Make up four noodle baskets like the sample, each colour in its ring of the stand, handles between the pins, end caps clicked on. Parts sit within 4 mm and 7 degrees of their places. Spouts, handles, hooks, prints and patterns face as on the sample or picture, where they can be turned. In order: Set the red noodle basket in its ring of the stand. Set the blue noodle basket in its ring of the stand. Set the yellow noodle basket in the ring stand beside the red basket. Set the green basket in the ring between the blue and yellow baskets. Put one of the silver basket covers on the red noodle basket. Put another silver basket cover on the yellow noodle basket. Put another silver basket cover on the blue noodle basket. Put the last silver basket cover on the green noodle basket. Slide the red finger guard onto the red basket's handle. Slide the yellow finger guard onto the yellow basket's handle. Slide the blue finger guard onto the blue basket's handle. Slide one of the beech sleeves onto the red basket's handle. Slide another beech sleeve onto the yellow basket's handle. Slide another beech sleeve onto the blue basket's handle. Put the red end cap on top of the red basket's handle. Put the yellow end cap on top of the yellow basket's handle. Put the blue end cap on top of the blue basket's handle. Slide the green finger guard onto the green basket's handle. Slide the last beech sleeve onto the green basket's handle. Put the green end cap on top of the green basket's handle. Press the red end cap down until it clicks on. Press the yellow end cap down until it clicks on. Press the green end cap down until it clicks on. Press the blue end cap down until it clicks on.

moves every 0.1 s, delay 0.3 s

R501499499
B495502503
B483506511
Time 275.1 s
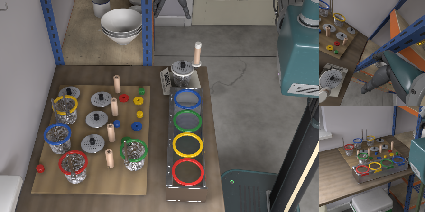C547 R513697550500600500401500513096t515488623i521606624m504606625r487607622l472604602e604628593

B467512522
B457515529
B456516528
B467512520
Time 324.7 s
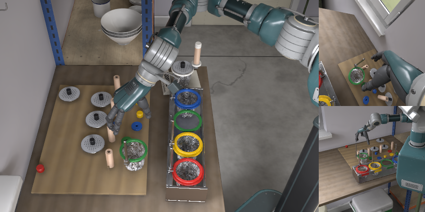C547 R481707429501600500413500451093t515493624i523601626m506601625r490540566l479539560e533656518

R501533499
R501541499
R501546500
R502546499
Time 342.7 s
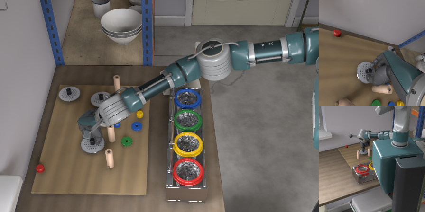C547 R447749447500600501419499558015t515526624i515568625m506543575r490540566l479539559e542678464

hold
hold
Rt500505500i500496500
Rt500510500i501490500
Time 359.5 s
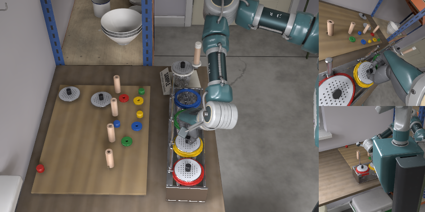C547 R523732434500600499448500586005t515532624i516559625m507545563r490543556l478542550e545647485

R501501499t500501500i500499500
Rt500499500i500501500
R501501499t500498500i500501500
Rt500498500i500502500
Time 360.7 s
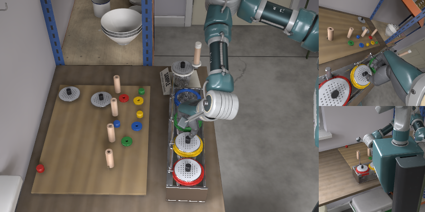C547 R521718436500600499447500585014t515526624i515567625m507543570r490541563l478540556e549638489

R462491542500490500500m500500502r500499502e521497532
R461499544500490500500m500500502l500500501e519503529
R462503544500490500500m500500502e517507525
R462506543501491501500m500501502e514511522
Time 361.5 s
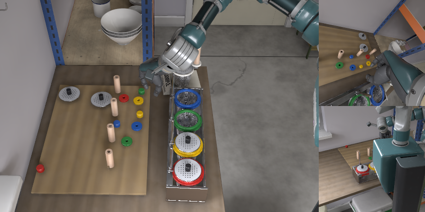C547 R491711470501600500428500569015t515526624i515568625m506543574r490540566l479539559e563636511

R458520534500491501500e493521498
R457524531500491501500e488523492
R456528527500491501500
R456533522500492501500
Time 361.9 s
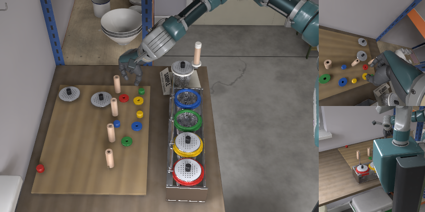C547 R474717486501600500419501559015t515526624i515568625m506544574r490540566l479539559e563642512

R458536518500493501500
R465539512500494501500
R473537507500496501500
R485529502500498501500
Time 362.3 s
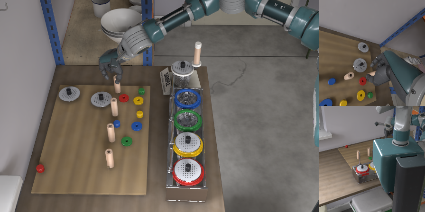C547 R457730498501600500413501549015t515526624i515568625m506544574r490540566l479539559e555654505

R494518498500499501500
R500508496
hold
R501500498
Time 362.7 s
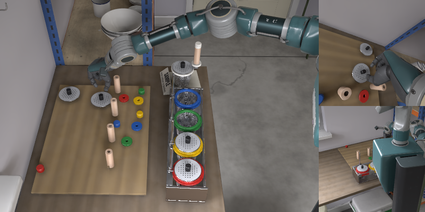C547 R449741501500600500411500546015t515526624i515568625m506544574r490540566l479539559e550666496

hold
hold
R502499498
hold
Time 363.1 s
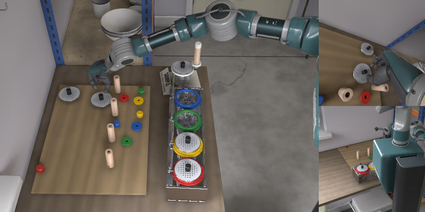C547 R449742500500600500411500545015t515526624i515568625m506544574r490540566l479539559e550667496

hold
hold
hold
hold
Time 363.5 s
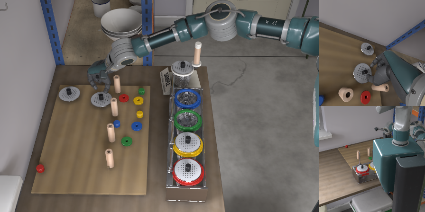C547 R449742500500600500411500546015t515526624i515568625m506544574r490540566l479539559e550667496

R502498498
hold
hold
hold
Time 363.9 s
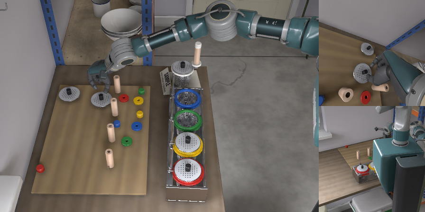C547 R449742500500600500411500546015t515526624i515568625m506544574r490540566l479539559e550667496

R501510497501500500500
R501519495
R501522494501501500500
R501514497
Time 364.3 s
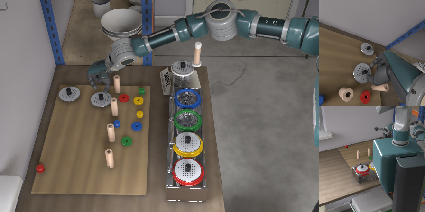C547 R449743500500600500411500546015t515526624i515568625m506544574r490540566l479539559e550667495

R502507499
hold
hold
hold
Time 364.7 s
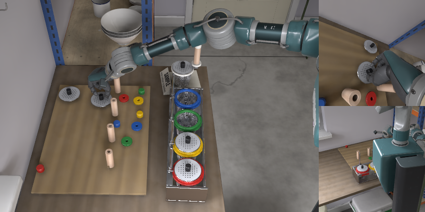C547 R449750499500600501411500546015t515526624i515568625m506544574r490540566l479539559e549672492

hold
Rt500505500i500495500
Rt500510500i501490500
Rt500503499i500496499m500500499
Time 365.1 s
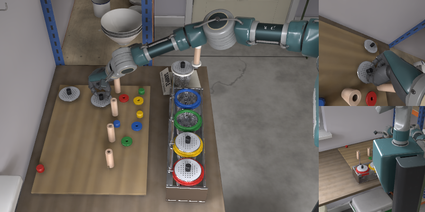C547 R449750499500600501411499546015t515526624i515568625m506544574r490540566l479539559e549672492

Rt500499500i500499500m499500500
Rt500502499i500496499
Rt501508498i501491498m500500498r500500498l500501499
Rt501513497i502487496m501500497r500500497l501500497
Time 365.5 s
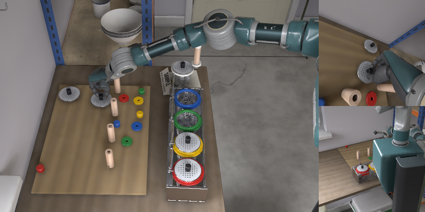C547 R449750499500600501411499546007t515531624i516562625m506544574r490540566l479539559e549672492

Rm500500497l501500497
R502492498m500500497r500500497l501501497e498495499
R502481498m500500497r500500497l501500497e499487504
R504466497m500500497l500500498e502475512
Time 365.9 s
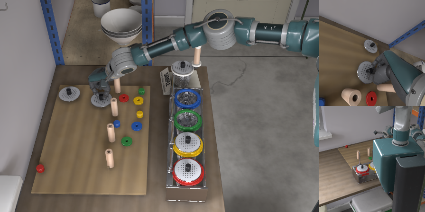C547 R449750499500600501411499546004t515533624i516560625m506544572r490540563l479539557e549672492

R509454494m500500497r500501497l500500498
R519450491500502500500
R533456488500504500500m500500497r500501497l500501498
R546468490500505500500
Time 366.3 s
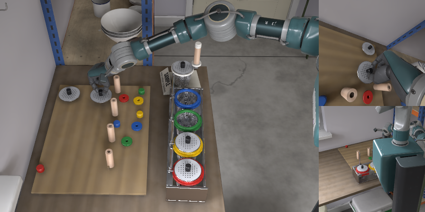C547 R450739498500600501411499546004t515533624i516560625m506544568r490541560l479539554e551662497

R554478494500505499500m500500497r500501498e529471534
R558486500500505499500l500501499e532477533
R559490505500505499500e534485532
R559493508500505499500m500501499r499501499l500501499e538489532
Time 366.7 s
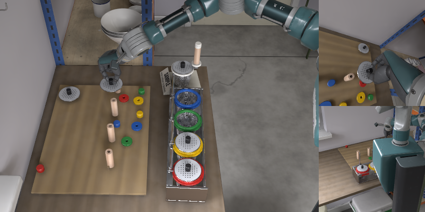C547 R465725495499600501414499552004t515533624i516560625m506544565r490542557l479540552e561648511

R558494511500505499500e538493529
R558495512500504499500e540495527
R558496512500505499500e544499527
R558496511500505499500e546501525
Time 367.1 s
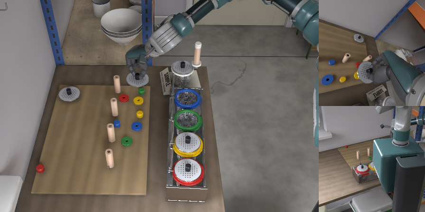C547 R489721498499600501418499557004t515533624i516560625m506545563r490543556l478542551e576642524

R558497510500506499500e546503522
R557498505500506499500e544511519
R555499497500507499500e540515516
R545502485500507499500e522512509
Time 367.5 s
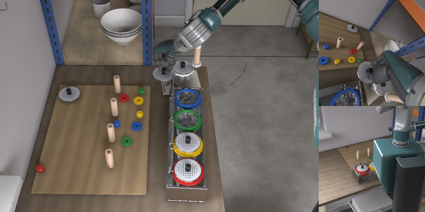C547 R511720503499600501422499563004t515533624i516560625m506545563r490543556l478542551e594642534

R530506470500507499500e493505499
R513509459500506499500e467500490
R499512456500505499500e454502483
R494512465e460503483
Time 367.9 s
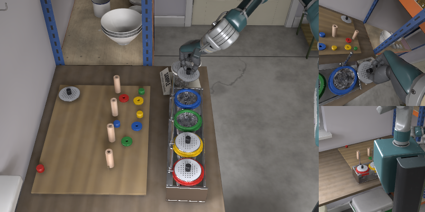C547 R529720500499600500428499569004t515533624i516560625m506545563r490543556l478542551e604646538

R496511479500502500500
R499506491
R501503497
hold
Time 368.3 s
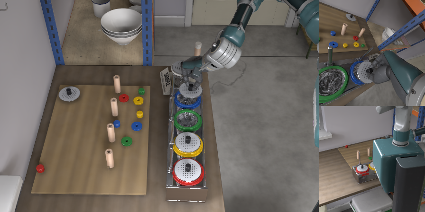C547 R528725484500600500432500573004t515533624i516560625m506545563r490543556l478542551e586647531

hold
hold
hold
hold
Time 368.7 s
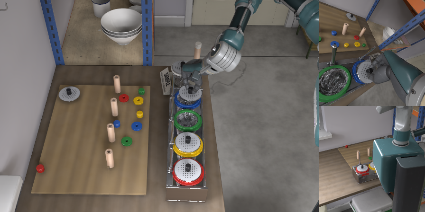C547 R528726483500600500433500574004t515533624i516560625m506545563r490543556l478542551e585648531

hold
hold
hold
Rt502512497
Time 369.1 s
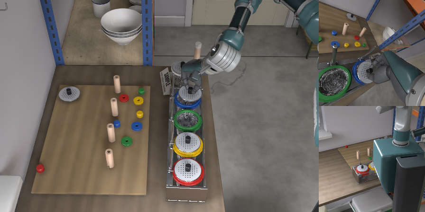C547 R528726483500600500433500574004t515533624i516560625m506545563r490543556l478542551e585648531

R500500499
hold
hold
hold
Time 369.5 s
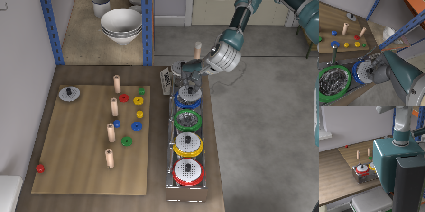C547 R528726483500600500433500574004t515533624i516560625m506545563r490543556l478542551e585648531

R497505499500502500500
R494511500500504500500
R494513500500504500500
R498510499
